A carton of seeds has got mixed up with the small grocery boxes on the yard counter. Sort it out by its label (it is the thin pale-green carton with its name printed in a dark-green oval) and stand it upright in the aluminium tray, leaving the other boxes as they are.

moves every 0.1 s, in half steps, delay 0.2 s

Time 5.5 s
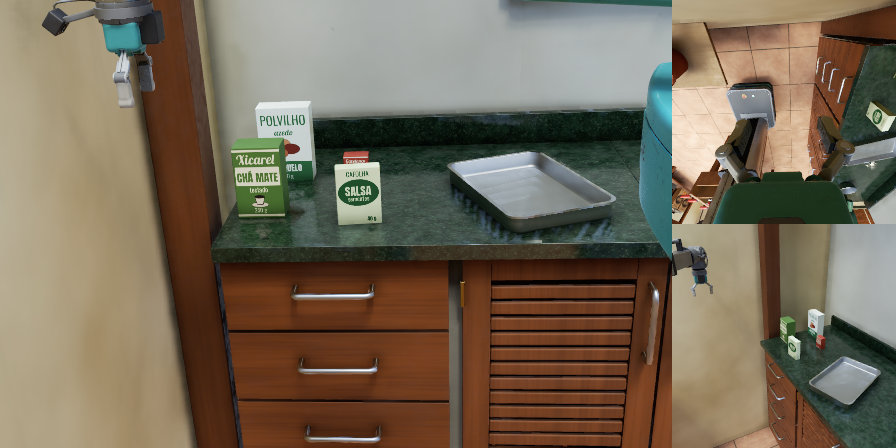C523 R435562498500600501509499600070e454513482

hold
R500502500
R500510500e500512500
R500522500e500522500
R500534500e500534500
R500542500e500540500
R500552500e500544500
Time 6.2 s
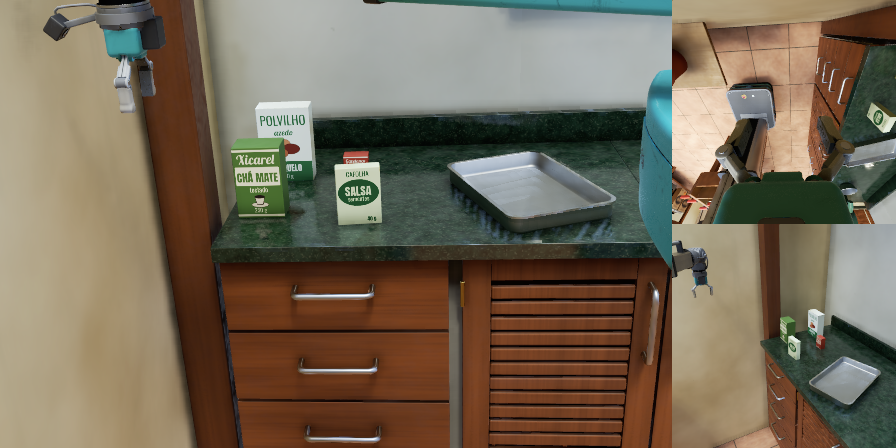C523 R435564498500600501509499600070e454515482

R500556500e500544500
R500556500e500544500
R500558500e500542500
R500556500e500544500
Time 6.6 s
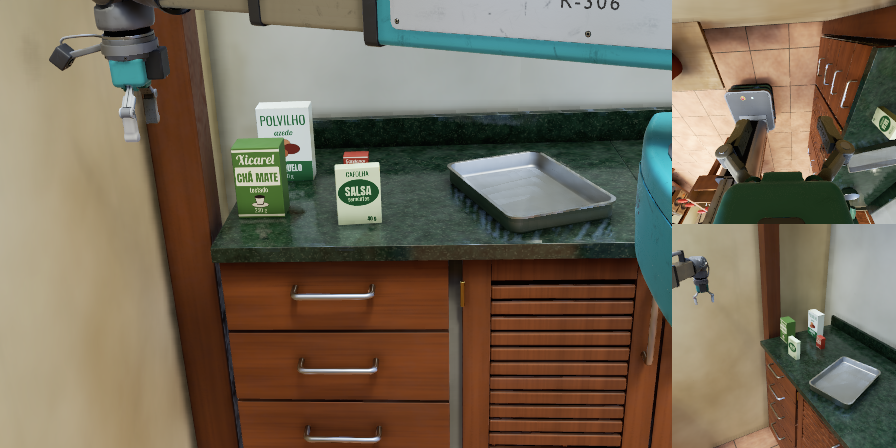C523 R435575498500600501509499600070e454527482

R500556500e500544500
R500558500e500544500
R500556500e500542500
R500556500e500542500
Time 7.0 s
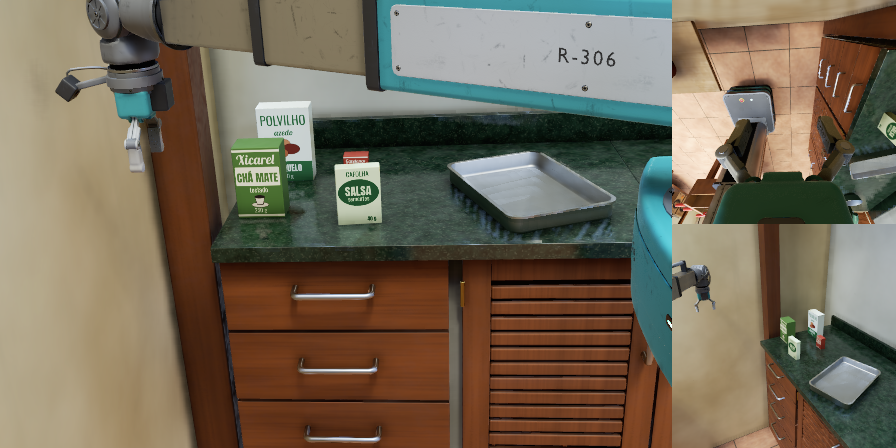C523 R435584499500600501509499600070e454535482

R500556500e500542500
R500556500e500542500
R500556500e500542500
R500556500e500544500
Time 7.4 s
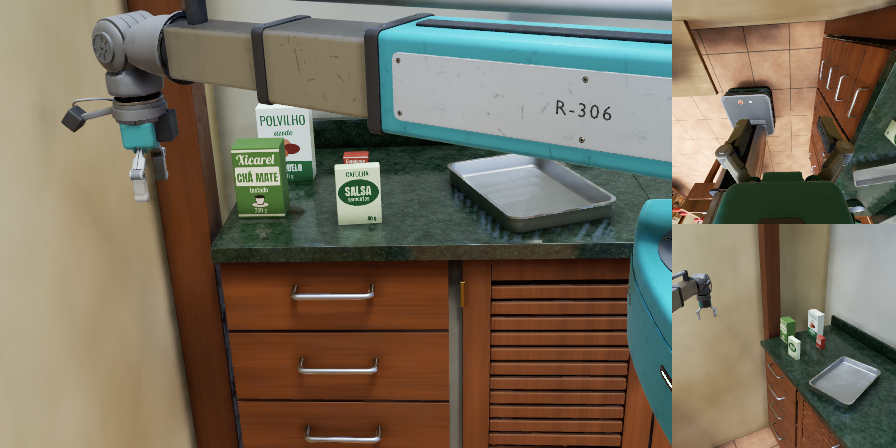C523 R435594499500600501509499600070e454545482

R500556500e500542500
R500554500e500544500
R500548500e500542500
R500538500e500538500
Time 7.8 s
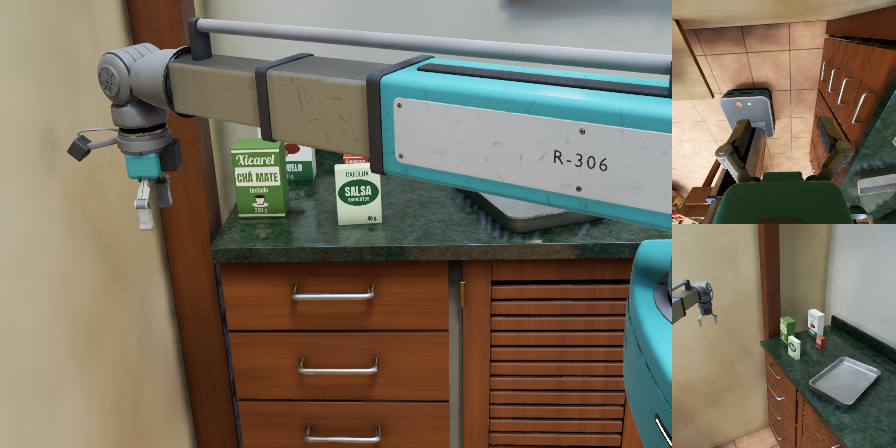C523 R435605499500600501509499600070e454557482

R500522500e500524500
hold
hold
hold
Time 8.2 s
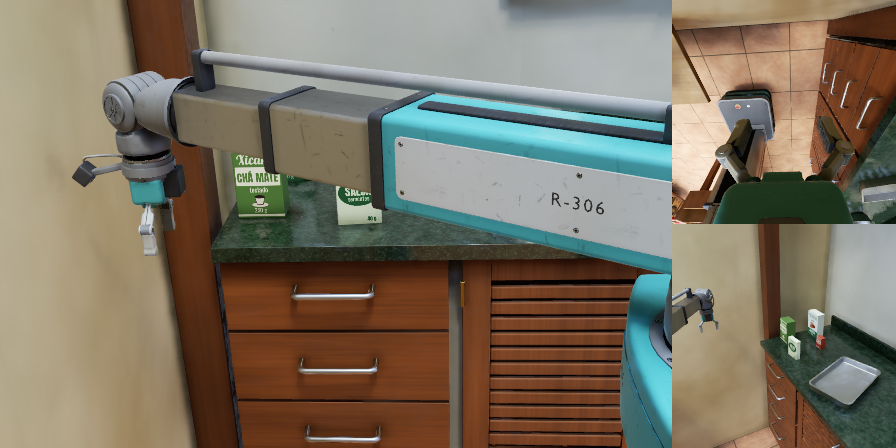C523 R435612499500600501509499600070e454563482

hold
R516500518
R533500543500498500500
R549500565
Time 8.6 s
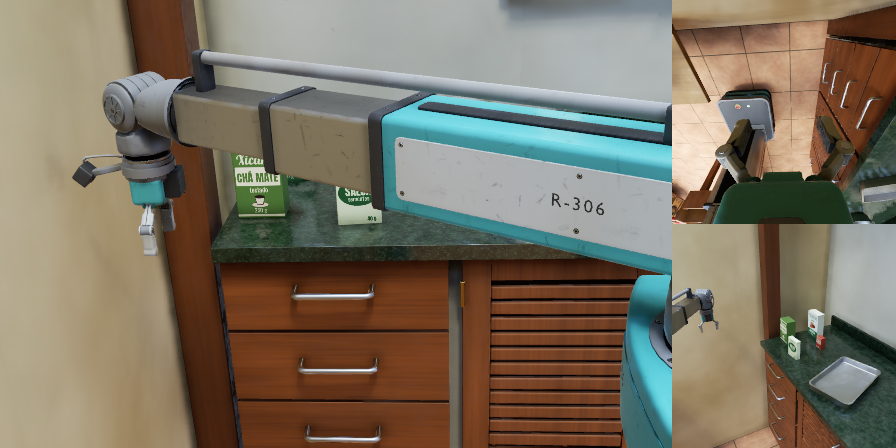C523 R435612499500600501509499600070e454563482

R559500578500498500500
R563500584500496500500
R564500586
R564500586502498500500
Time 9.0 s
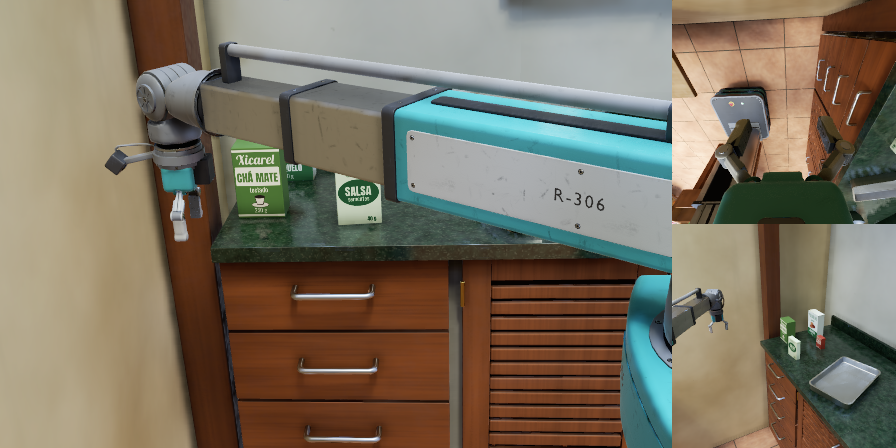C523 R447612514500600500507500600070e465563498

R564500586502498500500
R563500584500496500500
R563500584
R564500586
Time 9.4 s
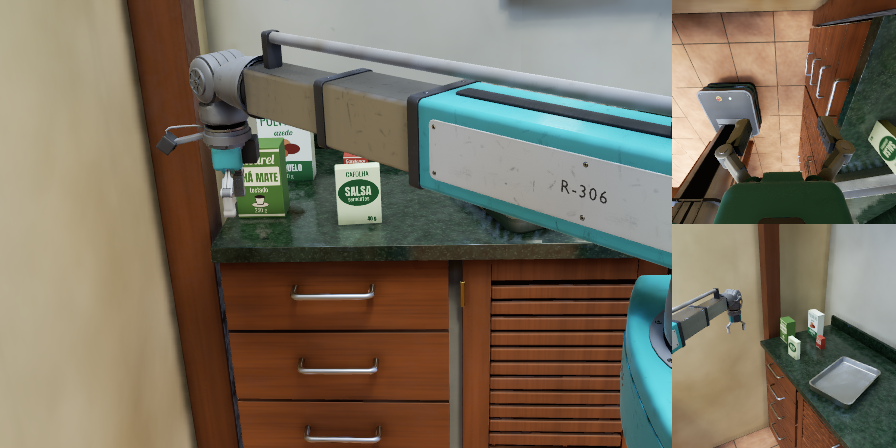C523 R459612531500600501506499600070e474563511

R564500586502498500500
R564500586502496500500
R563500584
R563500584500498498500
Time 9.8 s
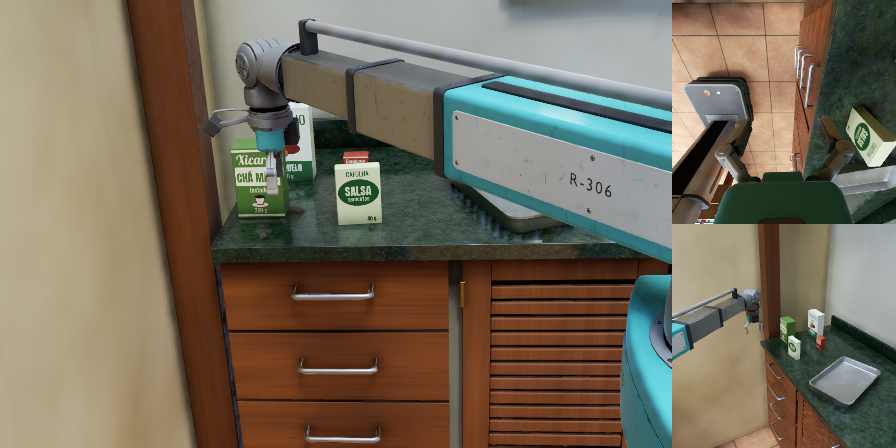C523 R473612550500600500503500600070e486563528

R563500584
R563500584500496500500
R561500584
R557500576502498500500
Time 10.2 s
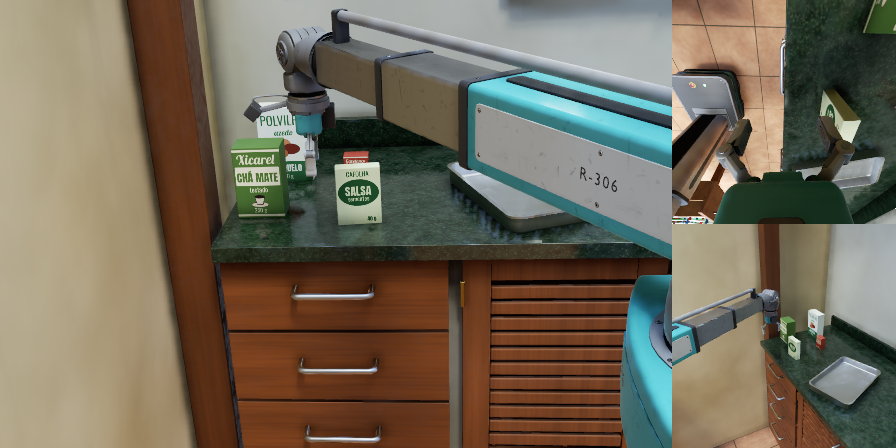C523 R489612571500600500501500600070e500563551

R547500565502498500500
R533500543
R521500526500498498500
R509500511
